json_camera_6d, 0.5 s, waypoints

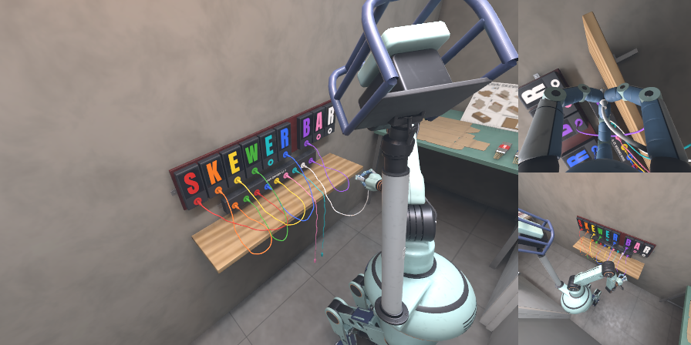R 558 24 1336, -29 -25 92, -63 78 2, 6, tips 0 -11 132, 9 3 133, -11 6 133. Base. Camera 1661, -10 -82 -56
{"arm": {"position": [0.558, 0.024, 1.336], "rotation": [0.723, 0.574, 0.384, -0.627, 0.779, 0.017], "gripper": 0.006, "thumb": [0.000, -0.011, 0.132], "index": [0.009, 0.003, 0.133], "middle": [-0.011, 0.006, 0.133]}, "base": [0.000, 0.000, 0.000]}

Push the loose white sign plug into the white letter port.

{"arm": {"position": [0.564, -0.119, 1.292], "rotation": [0.885, 0.012, 0.466, -0.187, 0.925, 0.332], "gripper": 0.016, "thumb": [0.000, 0.009, 0.115], "index": [-0.019, -0.011, 0.103], "middle": [0.016, -0.009, 0.105]}, "base": [0.000, 0.000, 0.000]}
